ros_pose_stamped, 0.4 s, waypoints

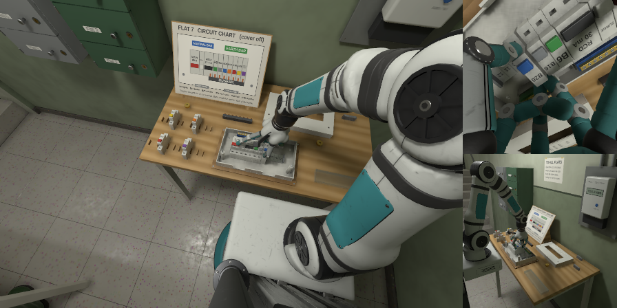R 403 148 86, 2 12 -99, 100 0 2, 29, tips 0 -47 147, 111 -36 130, 6 9 148, -6 8 148, 20 7 93. Base. Camera 2 202 760, 43 10 -90, 23 -97 0
pose: {position: {x: 0.4026, y: 0.1481, z: 0.0858}, orientation: {x: -0.706, y: -0.706, z: -0.050, w: 0.034}}
gripper: {position: 0.0288}
thumb: {thumb_x: 0.0000, thumb_y: -0.0465, thumb_z: 0.1472}
index: {index_x: 0.1110, index_y: -0.0360, index_z: 0.1297}
middle: {middle_x: 0.0058, middle_y: 0.0086, middle_z: 0.1481}
ring: {ring_x: -0.0057, ring_y: 0.0085, ring_z: 0.1482}
little: {little_x: 0.0197, little_y: 0.0066, little_z: 0.0934}
base: {forward: 0.0000, left: 0.0000, turn_left: 0.000}

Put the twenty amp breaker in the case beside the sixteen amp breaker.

pose: {position: {x: 0.4045, y: 0.1486, z: 0.0678}, orientation: {x: -0.705, y: -0.706, z: -0.050, w: 0.034}}
gripper: {position: 0.0144}
thumb: {thumb_x: 0.0000, thumb_y: -0.0435, thumb_z: 0.1470}
index: {index_x: 0.1109, index_y: -0.0358, index_z: 0.1298}
middle: {middle_x: 0.0018, middle_y: 0.0026, middle_z: 0.1430}
ring: {ring_x: -0.0017, ring_y: 0.0025, ring_z: 0.1431}
little: {little_x: 0.0195, little_y: 0.0066, little_z: 0.0932}
base: {forward: 0.0000, left: -0.0002, turn_left: 0.001}
